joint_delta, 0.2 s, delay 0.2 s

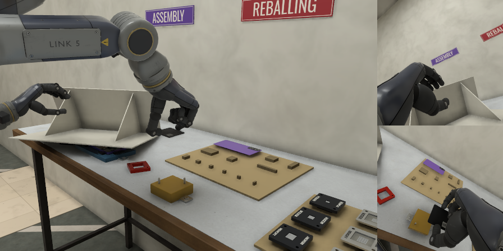R joints 3 -53 49 135 54 -58 -13, 209 -350 151, 8 14 -99, 92 -40 1, 25, tips 17 19 107, 17 73 107, 6 45 63, -10 43 56, -22 42 50. L joints 23 -45 -11 98 139 -57 -142, 333 74 163, 84 -41 -36, -41 -5 -91, 30, tips 15 -25 124, 21 -69 125, 4 -69 125, -12 -70 122, -28 -72 109. Torso joints 670. Base. Camera -350 -633 335, 89 38 -25, 40 -92 1

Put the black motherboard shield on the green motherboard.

R500500500500500500500485t500505498i501495498m500500500r500500500l500500500 L486524567320565284415499t500500501i500500500m500500500l500500500
